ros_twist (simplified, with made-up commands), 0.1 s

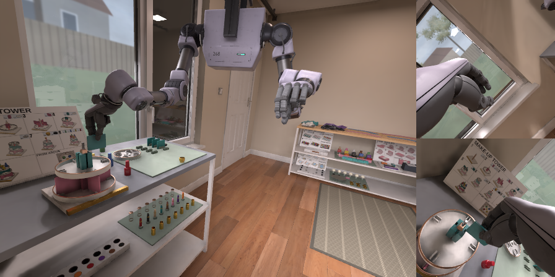R 548 -355 200, -1 -6 -100, -14 -99 6, 0, tips 15 40 124, 21 54 125, 5 52 125, -12 43 56, -28 40 51. L 505 257 336, 56 -10 -82, -73 42 -54, 15, tips 15 -32 125, 22 -62 125, 5 -62 126, -11 -40 66, -27 -38 59. Base. Camera 1074 212 390, -93 -27 -24, -29 95 8

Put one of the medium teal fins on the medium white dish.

right_twist: {linear: {x: -0.001, y: -0.001, z: -0.039}, angular: {x: 0.00, y: 0.00, z: 0.00}}
right_gripper: {position: 0.000}
right_thumb: {thumb_x: 0.000, thumb_y: 0.000, thumb_z: 0.000}
right_index: {index_x: 0.000, index_y: 0.000, index_z: 0.000}
right_middle: {middle_x: 0.000, middle_y: 0.000, middle_z: 0.000}
right_ring: {ring_x: 0.000, ring_y: 0.000, ring_z: 0.000}
right_little: {little_x: 0.000, little_y: 0.000, little_z: 0.000}
left_twist: {linear: {x: 0.000, y: 0.000, z: 0.000}, angular: {x: 0.00, y: 0.00, z: 0.00}}
left_gripper: {position: 0.014}
left_thumb: {thumb_x: 0.000, thumb_y: 0.000, thumb_z: 0.000}
left_index: {index_x: 0.000, index_y: 0.000, index_z: 0.000}
left_middle: {middle_x: 0.000, middle_y: 0.000, middle_z: 0.000}
left_ring: {ring_x: 0.000, ring_y: 0.000, ring_z: 0.000}
left_little: {little_x: 0.000, little_y: 0.000, little_z: 0.000}
cmd_vel: {linear: {x: 0.000, y: 0.000}, angular: {z: 0.00}}
